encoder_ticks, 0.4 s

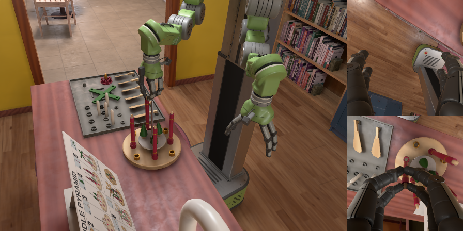R joints -35 2 72 38 59 -146 -3, 459 86 215, 1 -1 -100, -11 99 -1, 0, tips 18 -8 146, 18 5 146, -18 11 146, -18 -11 147. L joints 47 -26 97 45 64 -154 123, 332 498 237, 1 0 -100, 27 -96 0, 126, tips 18 74 147, 18 -74 147, -18 -74 147, -18 74 147. Torso joints 796. Base. Camera 965 945 879, -47 -64 -61, -83 56 4
1652,2067,2868,2483,2716,388,2018,0,18,-8,146,18,5,146,-18,11,146,-18,-11,147,2586,1748,3157,2554,2781,297,3453,126,18,74,147,18,-74,147,-18,-74,147,-18,74,147,796,0,0,2048

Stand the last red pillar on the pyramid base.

1641,2061,2869,2486,2715,392,2017,0,18,-6,145,18,0,144,-18,5,144,-18,-5,145,2586,1748,3156,2555,2781,297,3452,126,18,74,147,18,-74,147,-18,-74,147,-18,74,147,796,0,0,2048
